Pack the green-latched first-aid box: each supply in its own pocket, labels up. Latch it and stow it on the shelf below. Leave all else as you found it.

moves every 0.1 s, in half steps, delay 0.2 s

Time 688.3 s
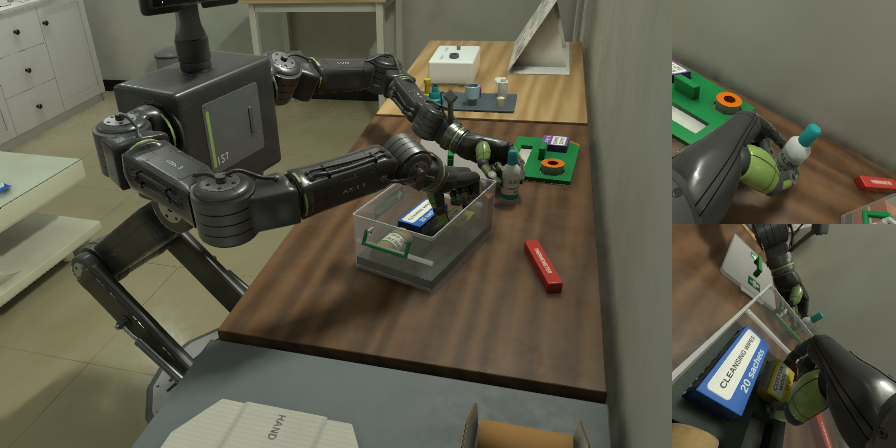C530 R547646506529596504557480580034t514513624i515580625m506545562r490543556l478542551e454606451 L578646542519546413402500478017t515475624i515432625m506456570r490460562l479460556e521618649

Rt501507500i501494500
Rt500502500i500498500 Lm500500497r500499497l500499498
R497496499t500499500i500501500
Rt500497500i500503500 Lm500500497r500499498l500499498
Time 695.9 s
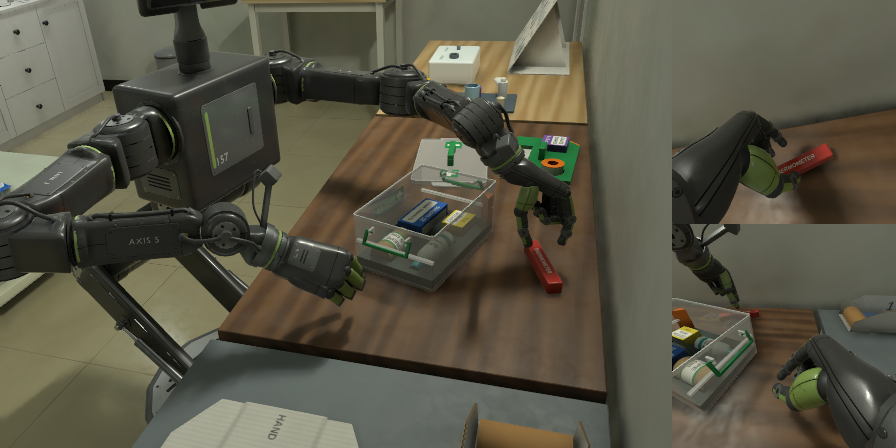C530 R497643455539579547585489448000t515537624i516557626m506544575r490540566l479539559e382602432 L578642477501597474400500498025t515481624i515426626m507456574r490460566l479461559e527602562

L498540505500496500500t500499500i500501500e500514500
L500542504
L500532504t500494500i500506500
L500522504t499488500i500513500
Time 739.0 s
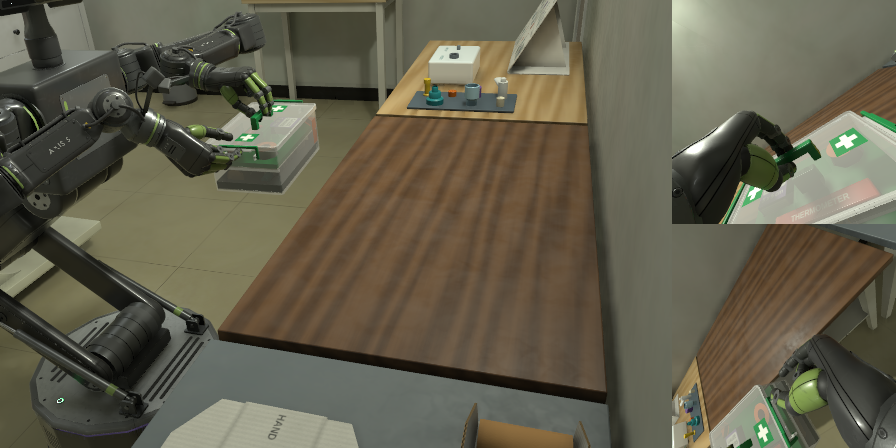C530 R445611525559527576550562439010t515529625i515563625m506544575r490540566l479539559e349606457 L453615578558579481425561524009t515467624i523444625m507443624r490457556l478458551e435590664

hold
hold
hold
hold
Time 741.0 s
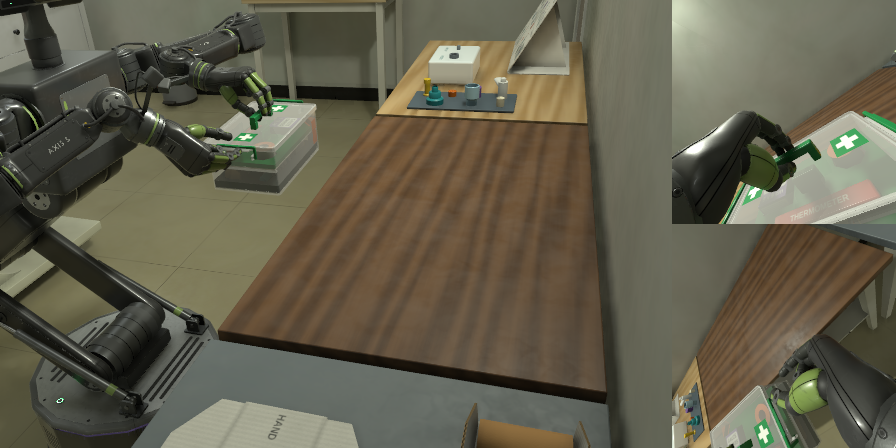C530 R444611525559527576550562439010t515529625i515563625m506544575r490540566l479539559e348606457 L452614578558579481425561524008t515467623i524444625m507443624r490457556l478458551e435590664

R499526503e502530499 L496522501e500528500
R499526503e503530501 L497522503e498528501
R498510501e500514500 L497508503
Re500506500
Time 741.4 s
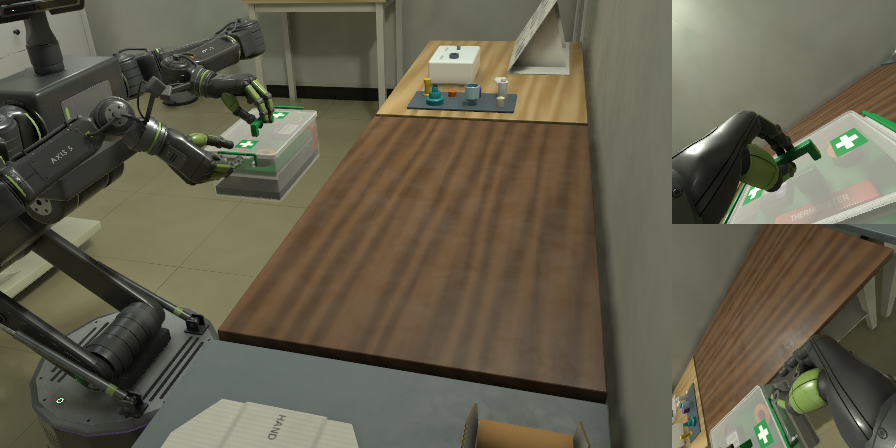C530 R445616525559527576550562439010t515529625i515563625m506544575r490540566l479539559e349611457 L452620578558579481425561524008t515467623i524444625m507443624r490457556l478458551e435595664

hold
hold
L498494501
hold
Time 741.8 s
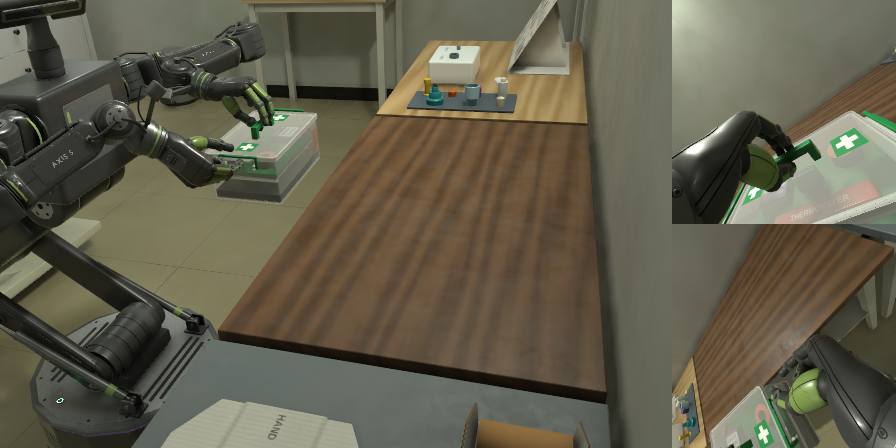C530 R444616525559527576550562439010t515529625i515563625m506544575r490540566l479539559e348612457 L452620578559579481425561524008t515467623i524444625m507443624r490457556l478458551e435596664

hold
hold
hold
hold
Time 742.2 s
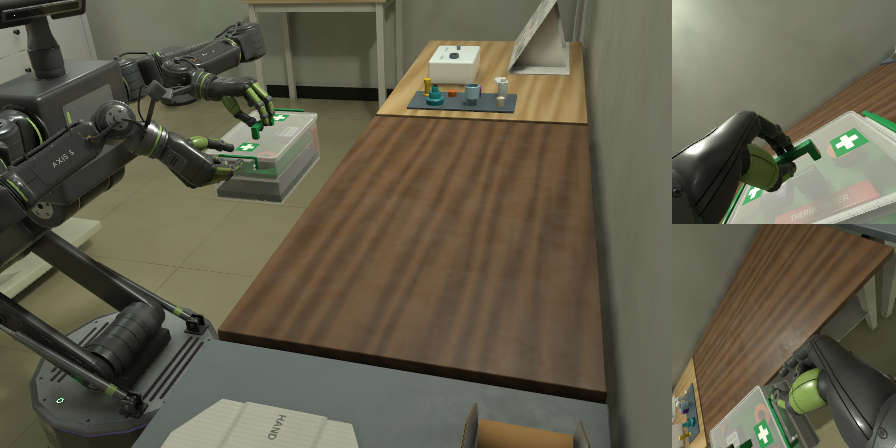C530 R444616525559527576550562439010t515529625i515563625m506544575r490540566l479539559e348612457 L452620578558579481425561524008t515467623i524444625m507443624r490457556l478458551e435596664

hold
hold
hold
hold
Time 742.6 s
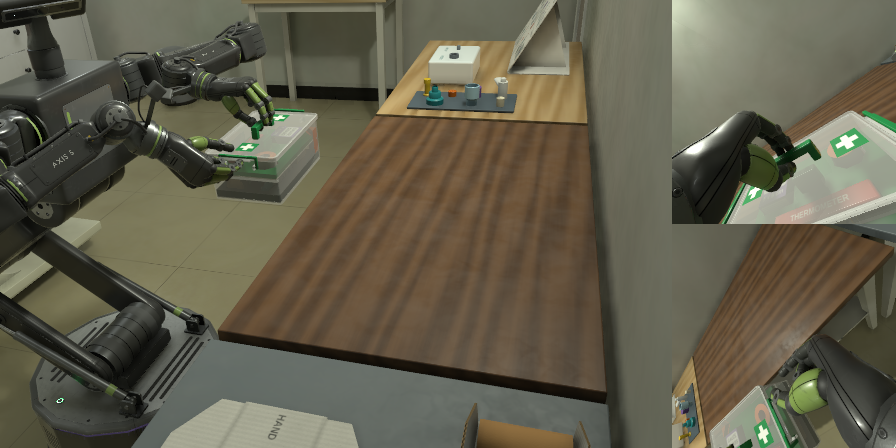C530 R444616525559527576550562439010t515529625i515563625m506544575r490540566l479539559e348612457 L452620578558579481425561524008t515467623i524444625m507443624r490457556l478458551e435596664

Lt504474489i498509496
hold
hold
hold
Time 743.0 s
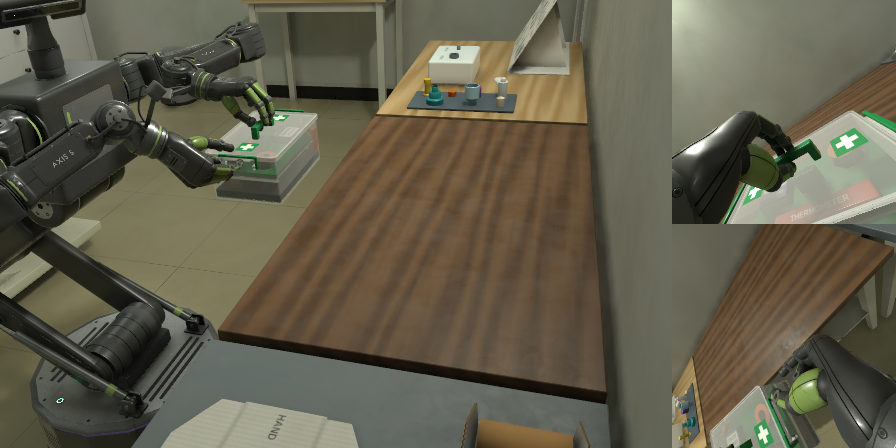C530 R444616525559527576550562439010t515529625i515563625m506544575r490540566l479539559e348612457 L452620578558579481425561524008t515467623i524444625m507443624r490457556l478458551e435596664

hold
hold
hold
hold
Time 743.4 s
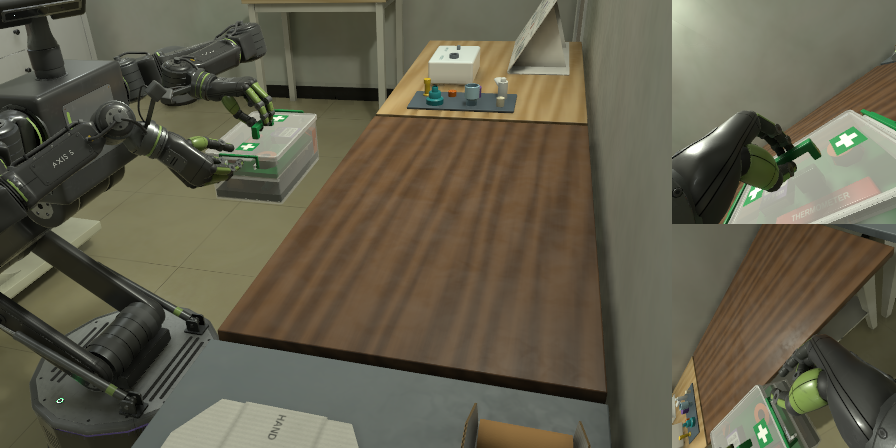C530 R444616525559527576550562439010t515529625i515563625m506544575r490540566l479539559e348612457 L452620578558579481425561524008t516467623i524444625m507443624r490457556l478458551e435596664

hold
hold
hold
hold
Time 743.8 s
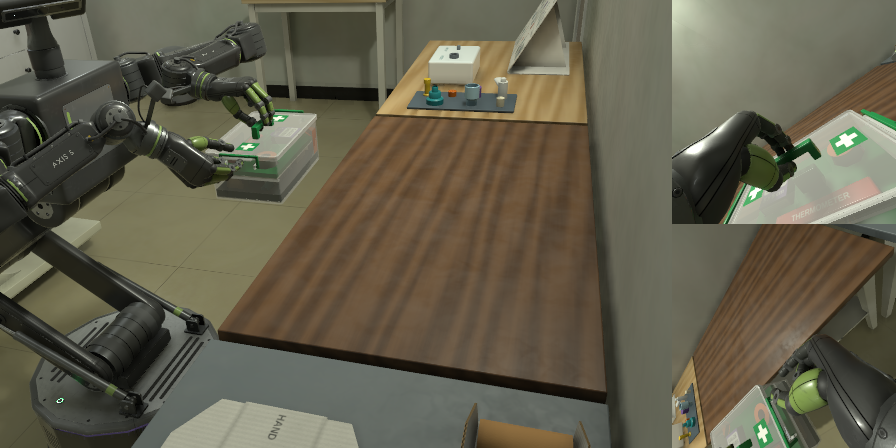C530 R444616525559527576550562439010t515529625i515563625m506544575r490540566l479539559e348612457 L452620578558579481425561524008t516467623i524444625m507443624r490457556l478458551e435596664

hold
hold
L496520501
L499548503
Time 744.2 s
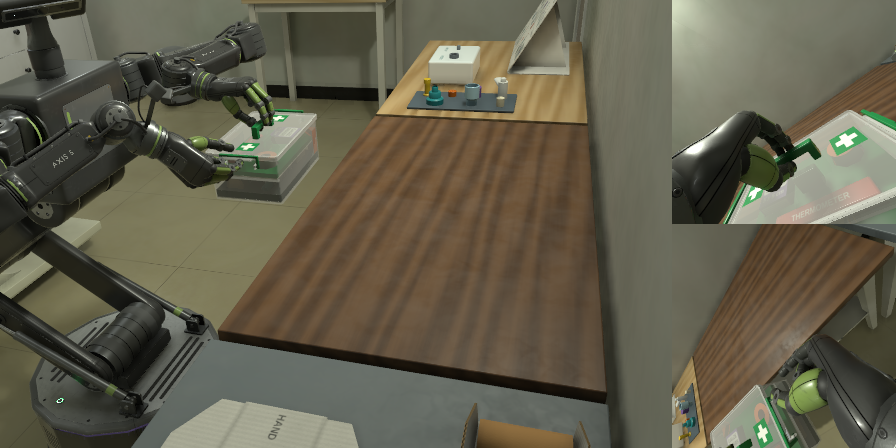C530 R444616525559527576550562439010t515529625i515563625m506544575r490540566l479539559e348612457 L452620578558579481425561524008t516467623i524444625m507443624r490457556l478458551e435596664

R499498503 L503574503e506546498
L507590506e503552501
Re500500500 L511598507e500556504
L515600507e496556508
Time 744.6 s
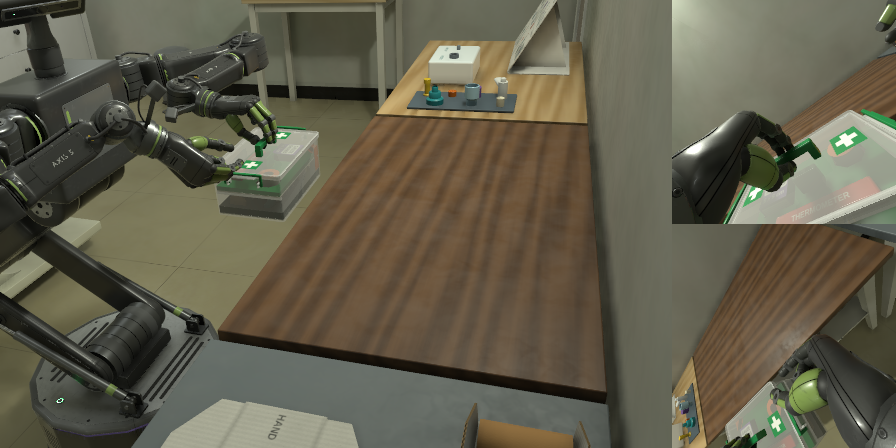C530 R444616525559527576550562439010t515529625i515563625m506544575r490540566l479539559e348611457 L453633578558579482425561524008t516466623i524443625m507443624r490457556l478458551e436602663

L520596508e494554507
L522596507e493554509
L526596505e492550501
L529594504e493542494
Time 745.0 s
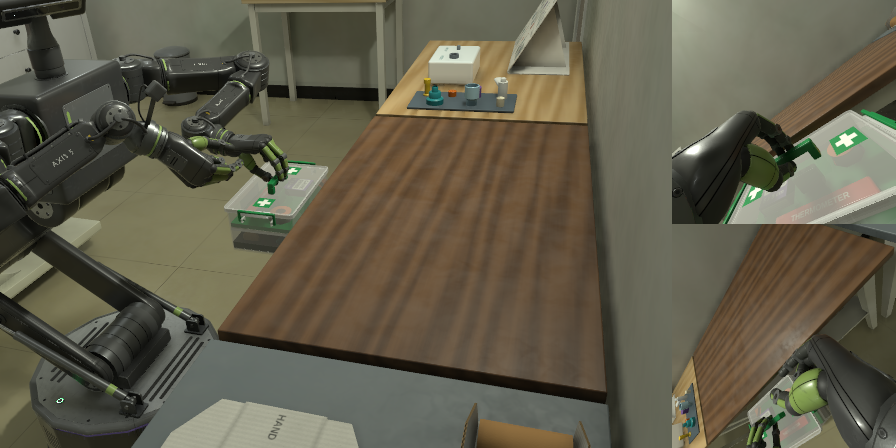C530 R444616525559527576550562439010t515529625i515563625m506544575r490540566l479539559e348611457 L458660580558579482425561524008t516466623i524443625m507443624r490457556l478458551e435618665

L530586500e495540491
L530578495e496538484
L525560493e497530482
L517540494e499520485
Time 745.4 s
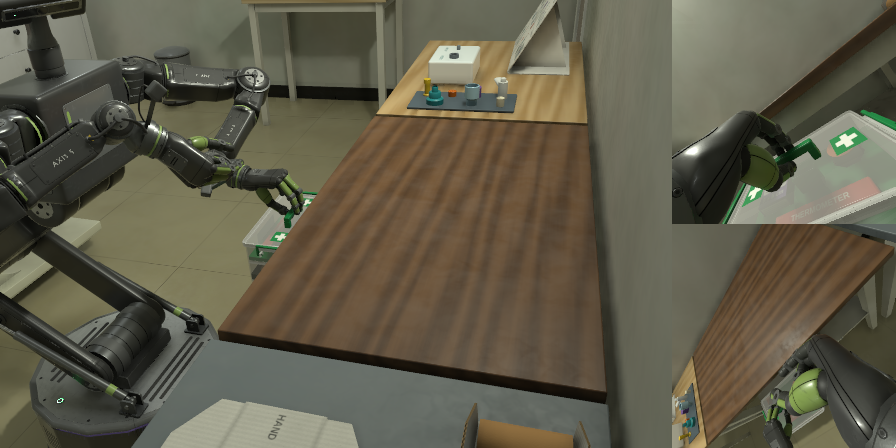C530 R444616525559527576550562439010t515529625i515563625m506544575r490540566l479539559e348611457 L465681580558579482425561524008t516466623i524443625m507443624r490457556l478458551e434628663

L507518497e498512490
Le499504498
hold
hold
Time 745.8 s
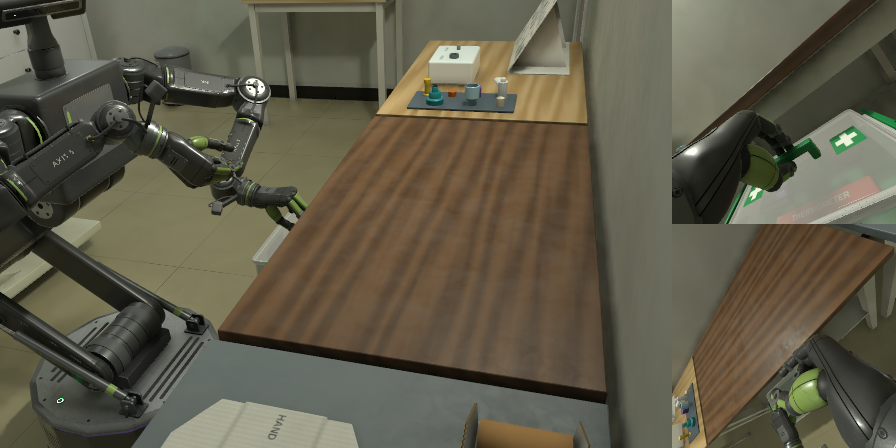C530 R444616525559527576550562439010t515529625i515563625m506544575r490540566l479539559e348611457 L468688579558579482425561524008t516466623i524443625m507443624r490457556l478458551e434631661

hold
hold
L500494500
L500492500
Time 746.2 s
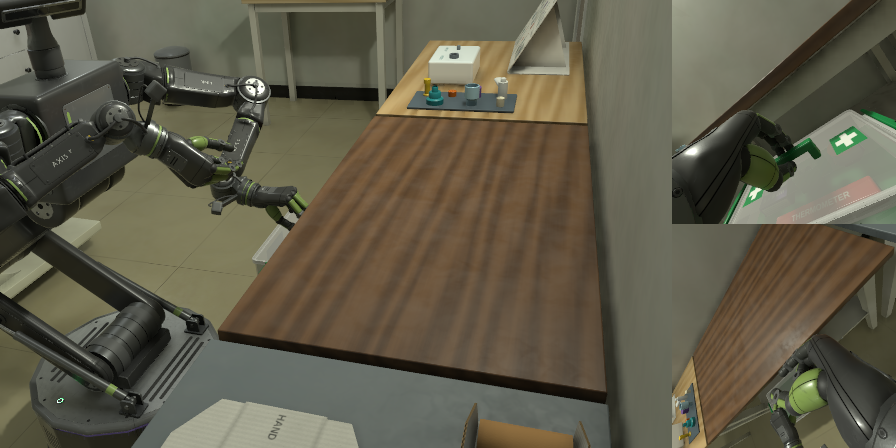C530 R444616525559527576550562439010t515529625i515563625m506544575r490540566l479539559e348611457 L468687579558579481425561524008t516466623i524443625m507443624r490457556l478458551e434631661

hold
hold
hold
hold
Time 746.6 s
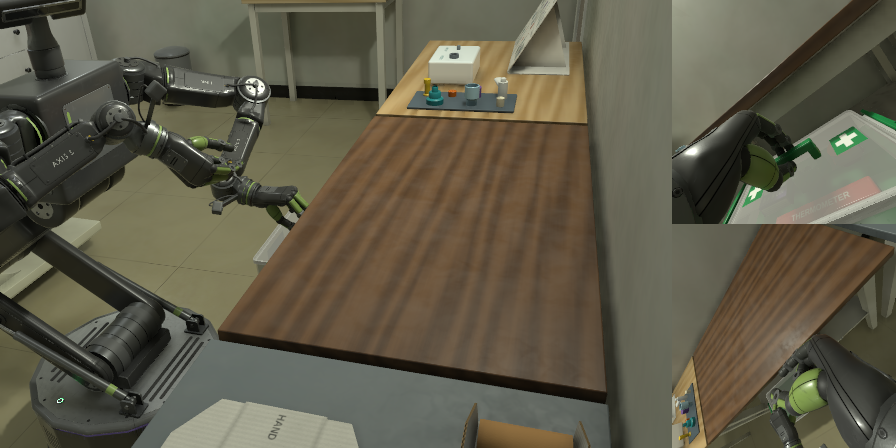C530 R444616525559527576550562439010t515529625i515563625m506544575r490540566l479539559e348611457 L468687578558579481425561524008t516466623i524443625m507443624r490457556l478458551e434631661

hold
hold
hold
hold
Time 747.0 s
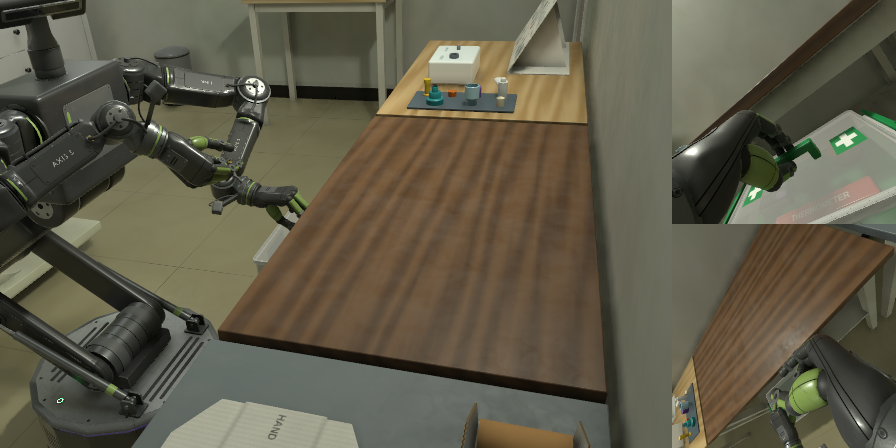C530 R444616525559527576550562439010t515529625i515563625m506544575r490540566l479539559e348611457 L468687579558579481425561524008t516466623i524443625m507443624r490457556l478458551e434631661

hold
hold
hold
hold
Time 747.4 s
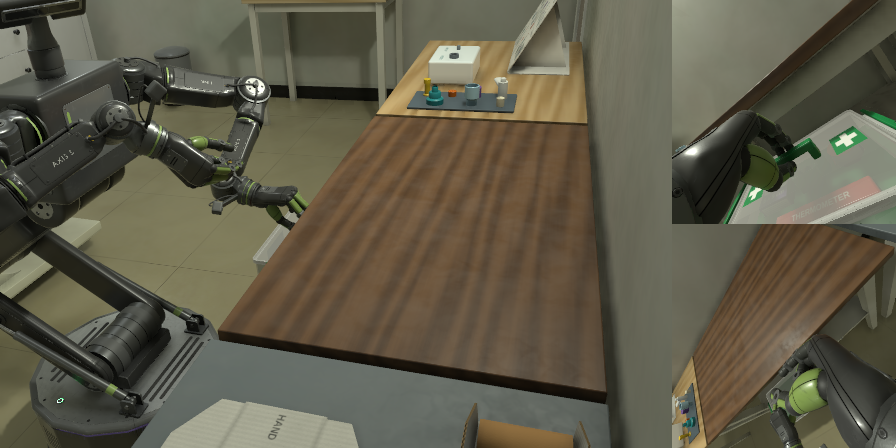C530 R444616525559527576550562439010t515529625i515563625m506544575r490540566l479539559e348611457 L468687579558579481425561524008t516466623i524443625m507443624r490457556l478458551e434631661

hold
hold
L500498500
L514510497
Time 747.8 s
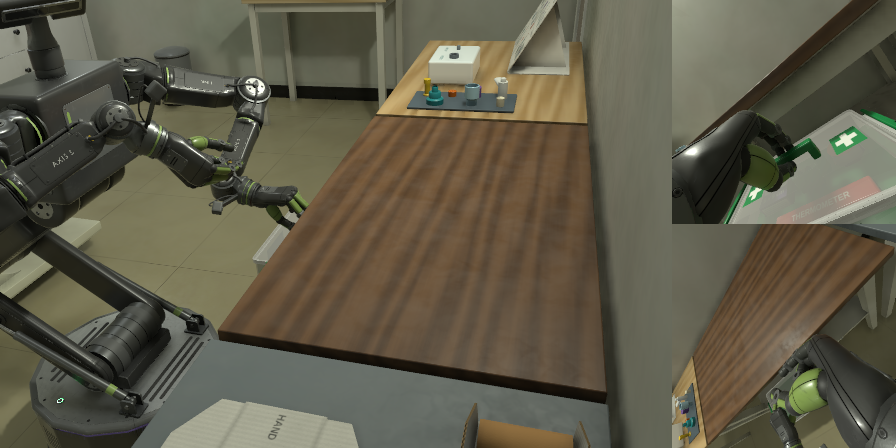C530 R444616525559527576550562439010t515529625i515563625m506544575r490540566l479539559e348611457 L468687579558579481425561524008t516466623i524443625m507443624r490457556l478458551e434631661

L529526491
L546536485t503476490m498510496e503514473
L555542482498498501500e504516464
L561540481e502518461
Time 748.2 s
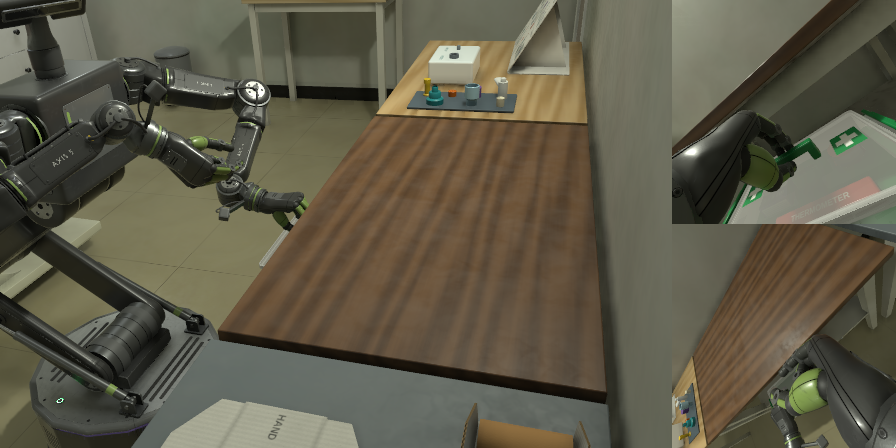C530 R444616525559527576550562439010t515529625i515563625m506544575r490540566l479539559e348611457 L474694577558579482425561524008t516466623i524443625m507443624r490457556l478458551e434633658

L565536480e501518461
L571528480m500508496e502516459
L571524480e502514454
L575518478e501514451
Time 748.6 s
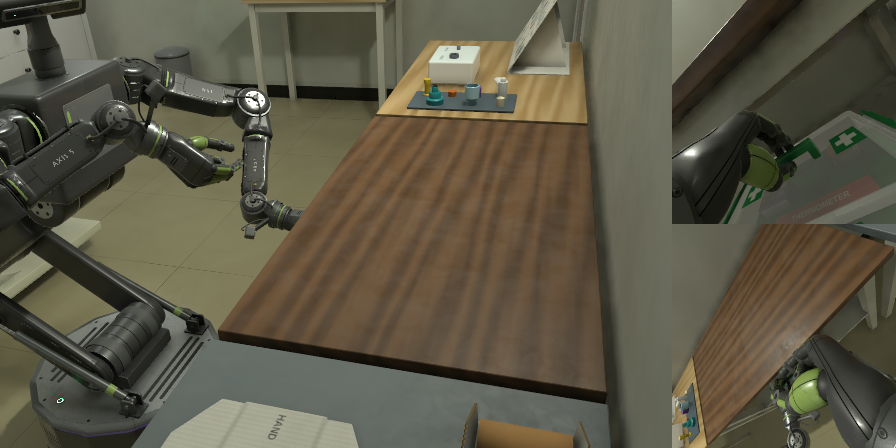C530 R444616525559527576550562439010t515529625i515563625m506544575r490540566l479539559e348611457 L489704572558579482424561523008t516466623i524443625m505443625r490457556l478458551e435637649

L575514478497500499500e499516445
L570512480e496516444
L563510481e492518443
L554508484e490520444
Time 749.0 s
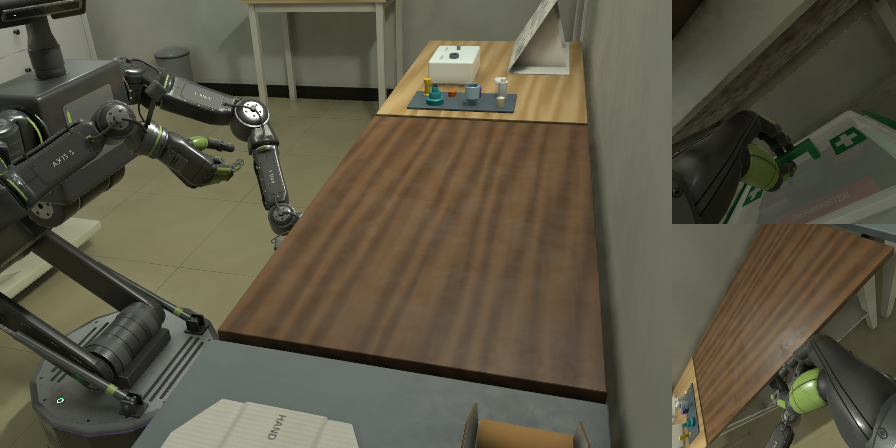C530 R445616525559527576550562439010t515529625i515563625m506544575r490540566l479539559e348611457 L504709567558579481424561523008t516466623i524443625m506443625r490457556l478458551e434640641

L543508488e489518447
L526508495
L510508498
L503504501
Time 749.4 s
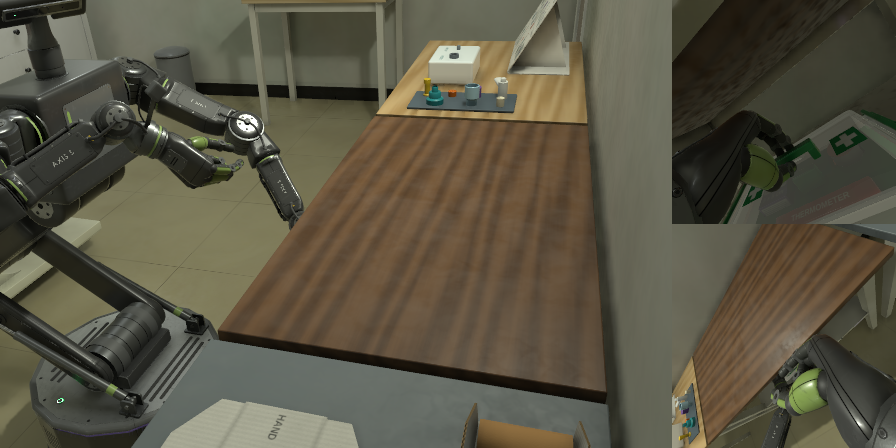C530 R444616525559527576550562439010t515529625i515563625m506544575r490540566l479539559e348611457 L516713564558579481424561523008t516466623i524443625m506443625r490457556l478458551e431645627

L498502501
L498498501
hold
Lt502476490i497511496m499509495
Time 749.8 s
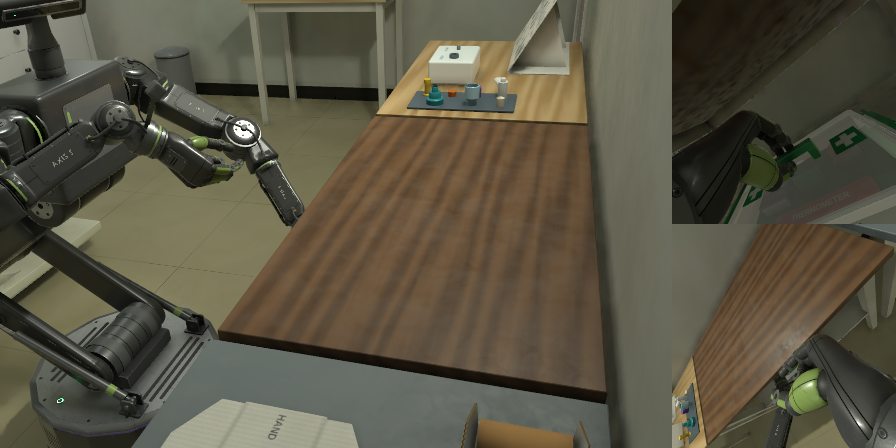C530 R444616525559527576550562439010t515529625i515563625m506544575r490540566l479539559e348611457 L516715564558579481424561523008t516466623i524443625m506443625r490457556l478458551e430646625

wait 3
L501496504502500499500
L501500504
L499504503
hold
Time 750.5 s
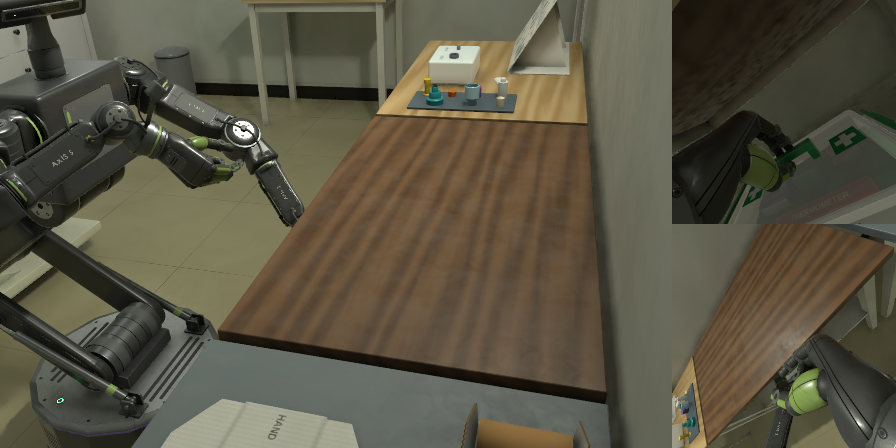C530 R444616525559527576550562439010t515529625i515563625m506544575r490540566l479539559e348611457 L517715564559579482425561523008t515466623i524443625m505443624r490457556l478458551e429647624

Lt502478491i498512495m501509496
hold
Lt502477492i498513495m500511496
L498502501t501483494i498510496m499508496
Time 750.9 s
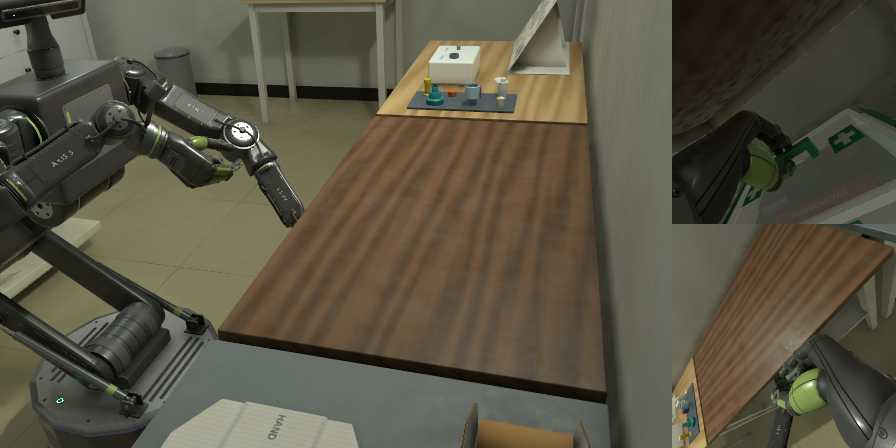C530 R444616525559527576550562439010t515529625i515563625m506544575r490540566l479539559e348611457 L517715564559579482425562523006t515465623i524443625m505443624r490457556l478458551e429647624

Lt500495499i499503499m500503499
L500498500t500503500i499499500m500498500
Lt500505500i500496500m500496500
L499496503t500507500i500495500m500494500
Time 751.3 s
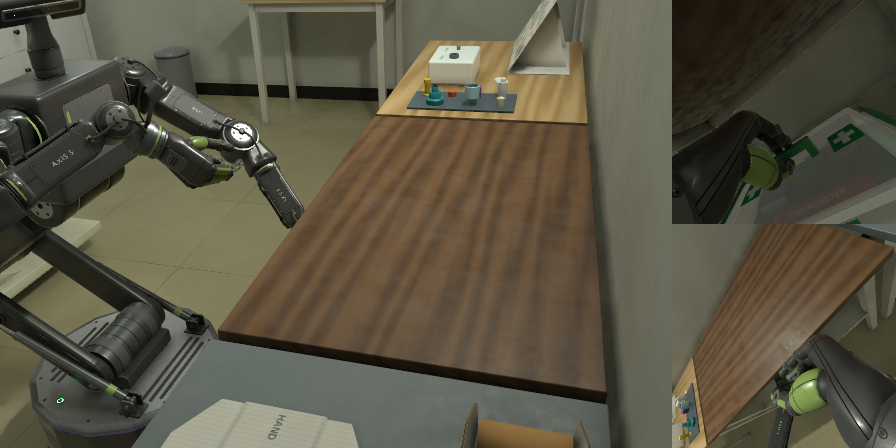C530 R444616525559527576550562439010t515529625i515563625m506544575r490540566l479539559e348611457 L517716564559579482425561523005t515463623i524443625m506443625r490457556l478458551e429648623

L499494503t500512501i500489500m500490500r500502504l501502502
L499490503t500514502l501502503
L489478504t500515502r500502507l501502506
L476466509t500513502r500500504l500501505
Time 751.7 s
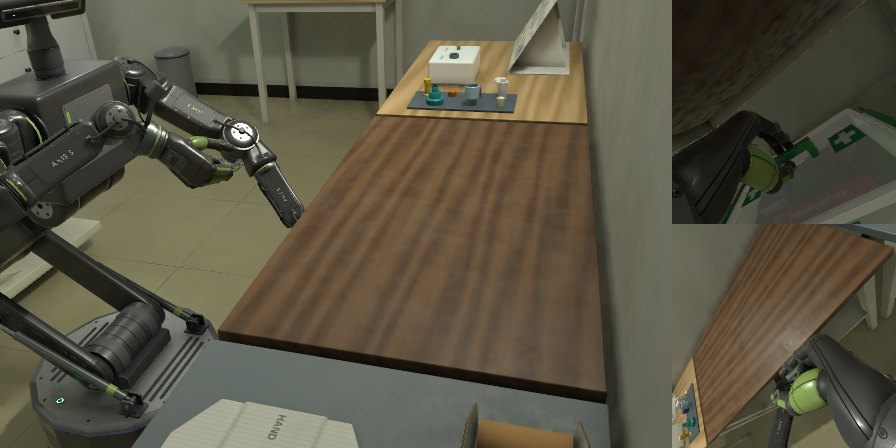C530 R444616525559527576550562439010t515529625i515563625m506544575r490540566l479539559e348611457 L517715564559579482425561523016t515468622i524437625m506437625r490457556l478459552e429647623

L464460513t500505502m501499501r500500502
L451464518t500496501r500500502l500500502e521466556
L428476525t500493500l500500502
L407486531t500502500i500493501m500492500r500500502
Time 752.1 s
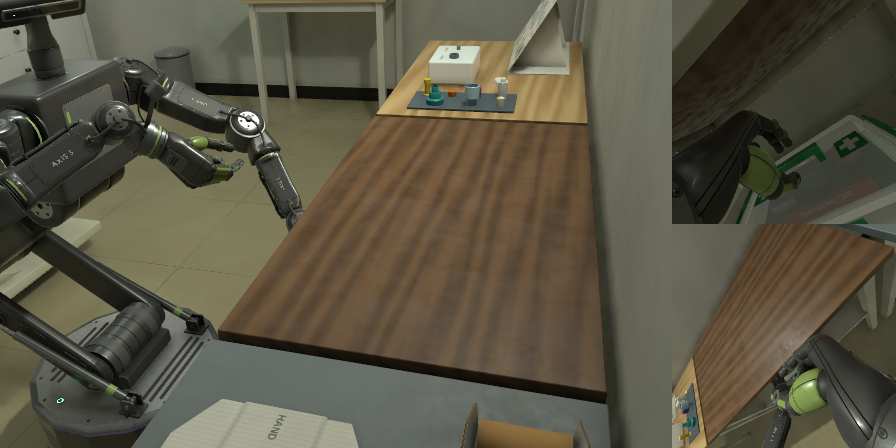C530 R444616525559527576550562439010t515529625i515563625m506544575r490540566l479539559e348611457 L512709565559579482425561523036t515483625i524431625m506432625r490459563l478461558e433642633

L396494535i500492501r500500502e498496563
L394496535t500506499i500494500e494498553
L395500533r500501501e491506544
L400502531e488512537
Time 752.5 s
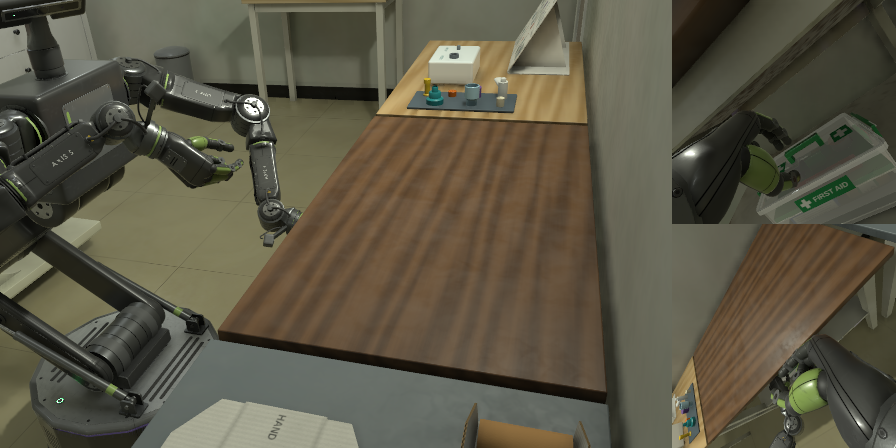C530 R444616525559527576550562439010t515529625i515563625m506544575r490540566l479539559e348611457 L493706571559579482425561523040t515481625i524426626m507425626r490459565l478461559e434638647

L422502525e488512526
L447500518e491508516
L471502509e496506506
hold
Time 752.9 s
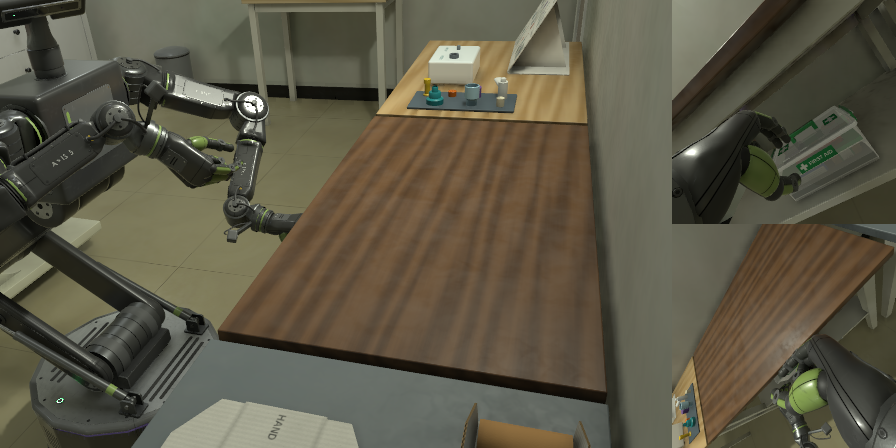C530 R444616525559527576550562439010t515529625i515563625m506544575r490540566l479539559e348611457 L471705578559579482425561523045t515484624i524424625m506423625r490460566l478461559e432640656

hold
hold
hold
hold
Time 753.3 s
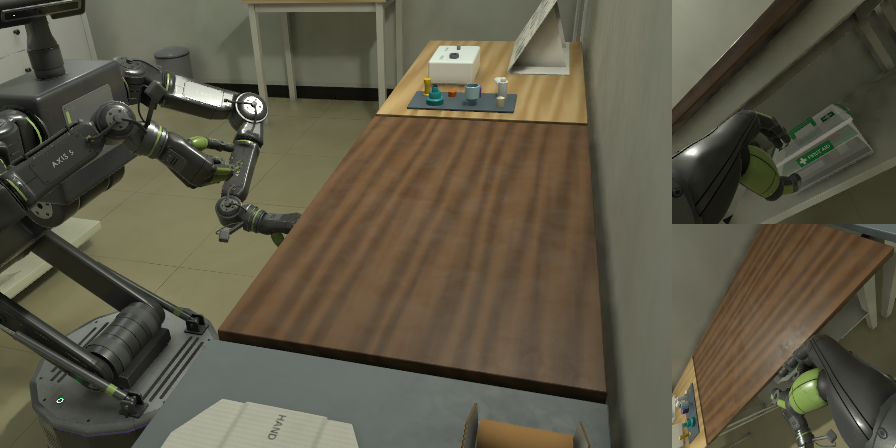C530 R444616525559527576550562439010t515529625i515563625m506544575r490540566l479539559e348611457 L469706579559579482425561523045t515484624i524424625m506423625r490460566l478461559e432641656

hold
hold
L499498503
hold
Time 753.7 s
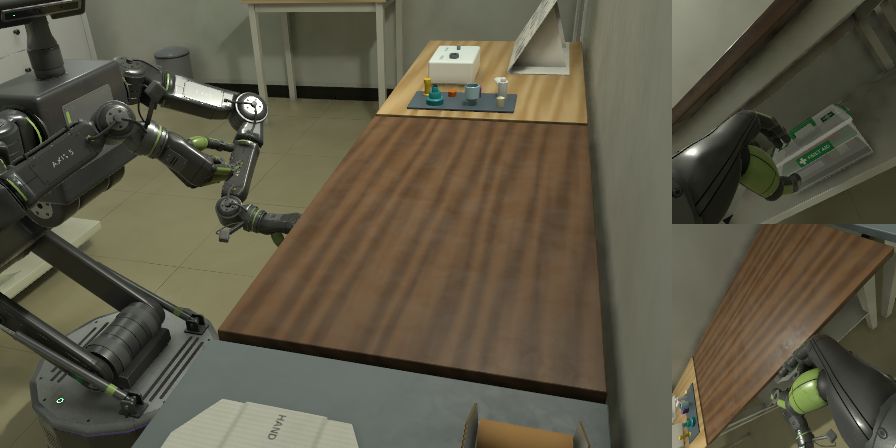C530 R444616525559527576550562439010t515529625i515563625m506544575r490540566l479539559e348611457 L469706579559579482425561523045t515484624i524424625m506423625r490460566l478461559e432641656

hold
hold
hold
hold
